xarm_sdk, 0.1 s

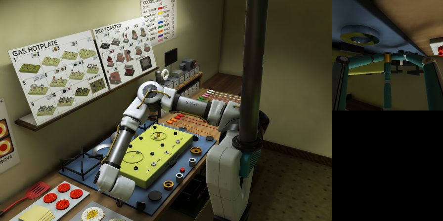R 586 -1 42, 73 -47 -49, 67 60 44, 13, tips 0 -15 199, 13 7 199, -8 4 198. Base. Camera -216 776 914, 48 -76 -44, -85 -53 -1
arm.set_servo_cartesian([586.2, -0.6, 42.1, 138.4, 48.9, 97.8])
arm.set_gripper_position(61)
arm.move_thumb(0.0, -14.9, 198.6)
arm.move_index(12.9, 7.0, 199.1)
arm.move_middle(-7.6, 4.0, 197.6)
base.move(0.0, 0.0, 0.0)

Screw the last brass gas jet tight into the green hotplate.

arm.set_servo_cartesian([586.0, -0.1, 38.3, 137.5, 49.7, 97.1])
arm.set_gripper_position(0)
arm.move_thumb(0.0, -7.1, 196.1)
arm.move_index(5.7, -2.4, 195.2)
arm.move_middle(-5.8, 2.6, 196.5)
